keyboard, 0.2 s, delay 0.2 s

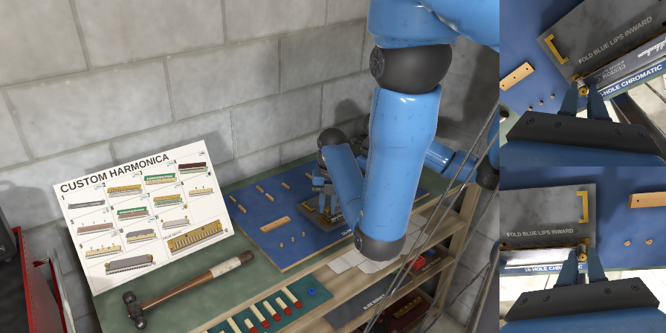R 344 682 983, 0 100 0, 78 0 63, 21. L 200 684 892, 0 100 0, 99 0 -17, 21. Base. Camera 757, -2 51 86, 100 5 0

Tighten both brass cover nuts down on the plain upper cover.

R> x5 L> r1 x5
